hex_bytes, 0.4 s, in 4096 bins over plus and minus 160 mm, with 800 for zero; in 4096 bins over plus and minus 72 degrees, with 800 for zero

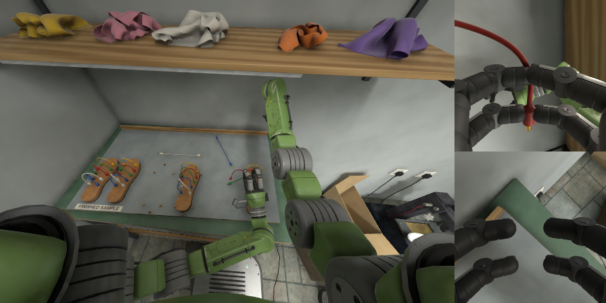R 264 545 626, 32 91 27, 65 0 -76, 21, tips 19 -18 131, 18 19 131, -18 19 130, -18 -19 130. L 91 518 326, -13 -37 92, 5 -93 -37, 0, tips 22 4 128, 18 -5 132, -18 -11 130, -18 10 130. Base. Camera 724, 0 78 62, 100 0 0

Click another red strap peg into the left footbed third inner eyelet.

800800800800800800D59800800800800800800800800800800800800800800800800800800FFF800800800800800800800800800800800800800800800
